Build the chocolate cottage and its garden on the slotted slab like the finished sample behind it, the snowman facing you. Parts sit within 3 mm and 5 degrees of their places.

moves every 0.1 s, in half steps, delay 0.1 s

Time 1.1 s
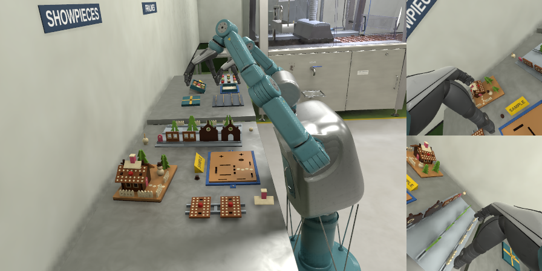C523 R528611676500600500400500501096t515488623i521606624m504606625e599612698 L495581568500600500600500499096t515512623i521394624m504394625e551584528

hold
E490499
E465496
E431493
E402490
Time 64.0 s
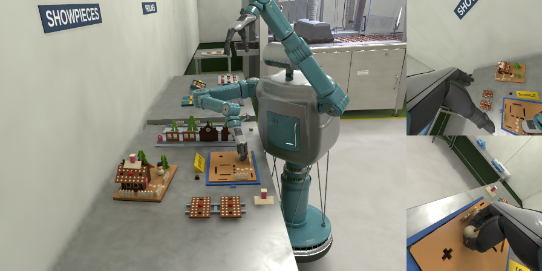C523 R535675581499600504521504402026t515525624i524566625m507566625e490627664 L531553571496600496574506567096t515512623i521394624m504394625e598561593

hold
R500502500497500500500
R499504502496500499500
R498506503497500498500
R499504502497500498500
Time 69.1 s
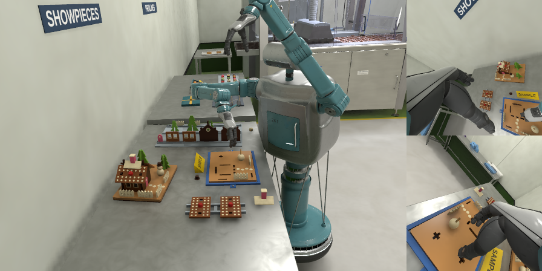C523 R521659589500600500517500401061t515504625i521578625m504583625e487620678 L531553571496600496574506567096t515512623i521394624m504394625e598561593

R406500556500508500500t500512500i500488500m500488500e505500580
R405500557500508500500t500511500i500495500m500488500e508502575 Le501500496
R405502557500508500500t500511500i500495500m500495500e510504569
R406502556502508501500t500511500i500498500m500495500
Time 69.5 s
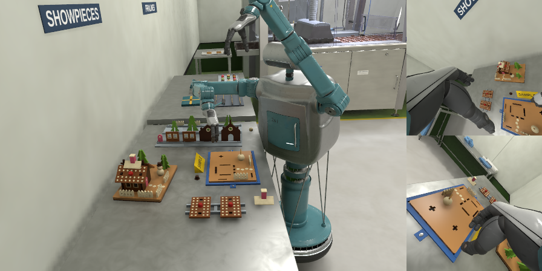C523 R502659601501600500512500401034t515517624i521564625m504568625e488621695 L531553571496600496574506567096t515512623i521394624m504394625e598561594

R406500556502510501500t500511500m500497500
R408500557500510500500t500502499i500497499
R407502559500508500500t500501500i500499500 Le500500507
R405502557502508501500t500501500
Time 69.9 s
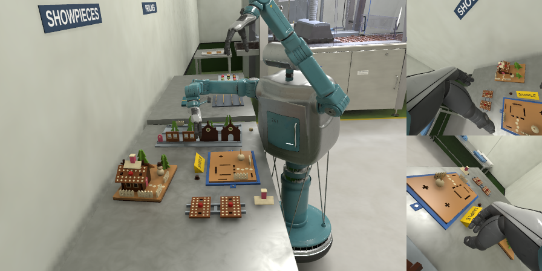C523 R480659615501600500504500400019t515528624i521561625m504563625e492622709 L531553571496600496574506567096t515512623i521394624m504394625e598561593

R406500556502508501500t501507499i500498500m500499500
R408500557500508500500t500502500i500501500m500500501
R408502557500508500500t500502500i500499500m500499500
R405502557502510501500i500502501m500501500e500494503
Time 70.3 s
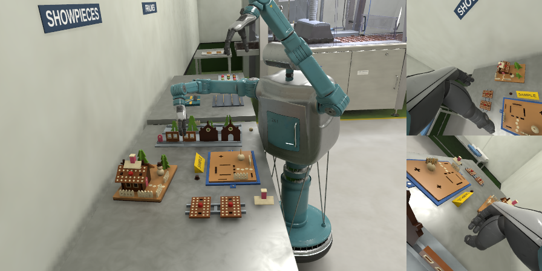C523 R463659625501600500500500400015t516531624i521560625m504562625e493623712 L531553571496600496574506567096t515512623i521394624m504394625e598561593

R406502556502510501500i500501500 Le500500500
R409502555499508502500m500501500
R414506552499508502500
R427512544502508501500
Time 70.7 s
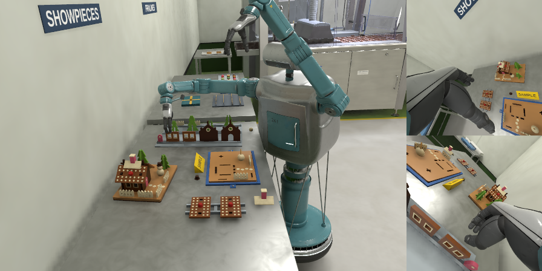C523 R444659637501600500493500400016t515531624i521562625m504563625e492622711 L531553570496600496574506567096t515512623i521394624m504394625e598561593

R445518532502506501500
R467520518
R483518510
R495512504
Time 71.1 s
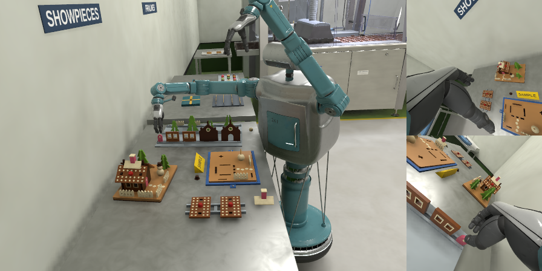C523 R432663645500600500489500401016t515531624i521562625m504563625e491623706 L531553571496600496574506567096t515512623i521394624m504394625e598561593

R499506502
R500502500
hold
hold
R500502500
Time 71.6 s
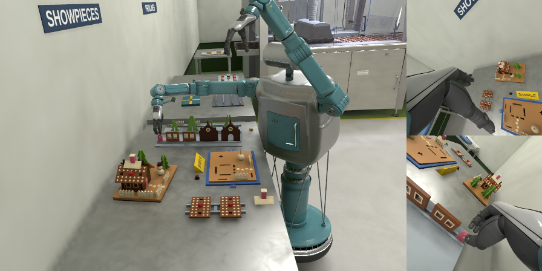C523 R431664645500600500489500401016t515531624i521562625m504563625e491624706 L531553571496600496574506567096t515512623i521394624m504394625e598561593

R500504500
R500514500
R500526500
R500534500
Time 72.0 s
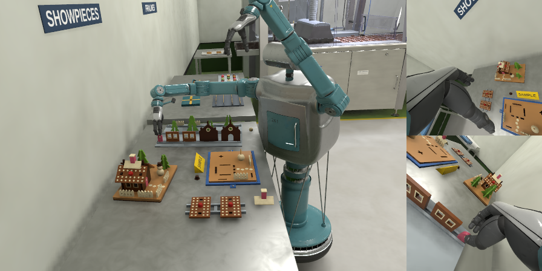C523 R431666645500600500489500401016t515531624i521562625m504563625e491624706 L531553571496600496574506567096t515512623i521394624m504394625e598561593

R500532500
R500522500
hold
R500502500
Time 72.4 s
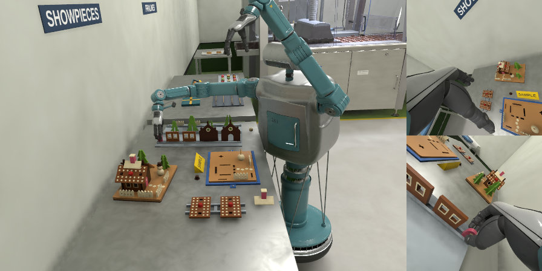C523 R431672645500600500489500401016t515531624i521562625m504563625e491626706 L531553571496600496574506567096t515512623i521394624m504394625e598561593

hold
Rt500504500i500496500m500495500
hold
Rt500504500i500496500m500495500
Rt500504500i500495500m500494500
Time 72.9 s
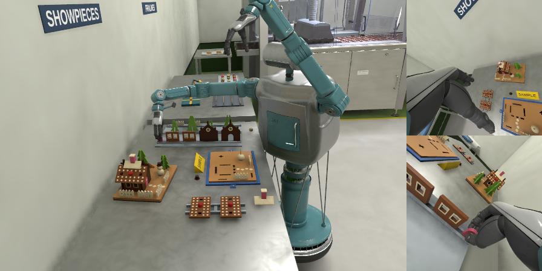C523 R431672645500600500489500401009t516534624i521559625m504559626e491626706 L531553571496600496574506567096t515512623i521394624m504394625e598561593

Rt500504500m500495500
Rt499500500i500495500m500494500
Rt500503499i500499499m500499499
Rt500508497i499497498m500499498
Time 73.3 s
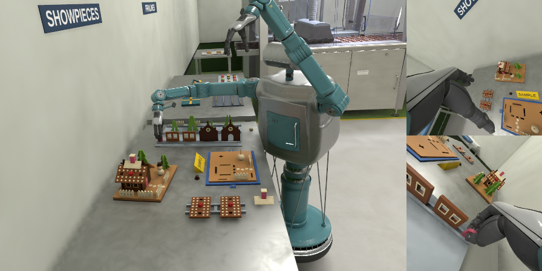C523 R431672645500600500489500401005t515534625i521555626m504554626e491626706 L531553571496600496574506567096t515512623i521394624m504394625e598561593

Rt501513496i499496498m500498498
Rt501511496m500497498
Rt501510497i500494498m500496498
R500498500t501509497
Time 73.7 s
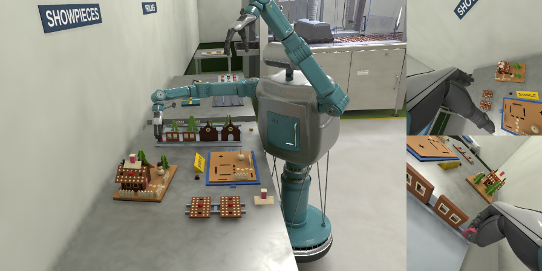C523 R431672645500600500489500401003t516537624i521556625m504556625e491626706 L531553571496600496574506567096t515512623i521394624m504394625e598561593

R500492500
R500482500
R500476500
R500474500
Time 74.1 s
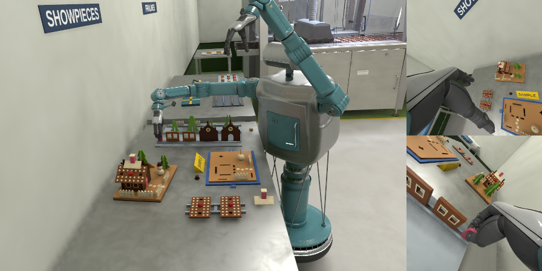C523 R431670645500600500489500401003t516537624i521556625m504555625e491626706 L531553571496600496574506567096t515512623i521394624m504394625e598561593

R500480500
R500488500
hold
R500498500
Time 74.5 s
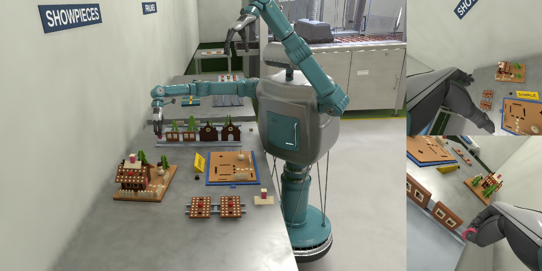C523 R431666645500600500489500401003t516537624i521556625m504555625e491625706 L531553571496600496574506567096t515512623i521394624m504394625e598561593

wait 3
R500498500
R500494500
R500482500
R502472497500502500500
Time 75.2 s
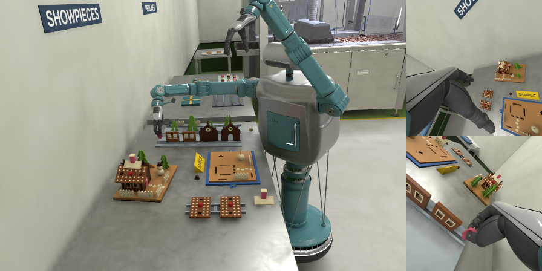C523 R431665645500600500489500401003t516537624i521556625m504555625e491624706 L531553571496600496574506567096t515512623i521394624m504394625e598561593

R511462488501506498500
R522460479501510498500e502480511
R541470463504518498500 Le502500501
R558484446505524496500
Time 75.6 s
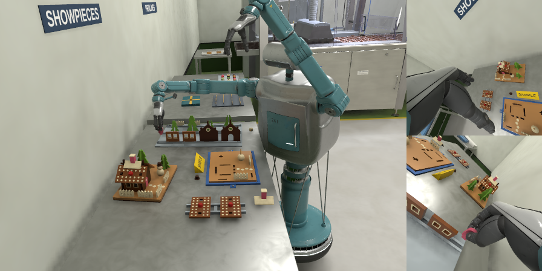C523 R434658642501600501484501401003t516537624i521556625m504555625e491622707 L531553571496600496574506567096t515512623i521394624m504394625e598561592

R570498432505530496500
R578508425505534493500
R581512420505538493500
R581510420505538493500
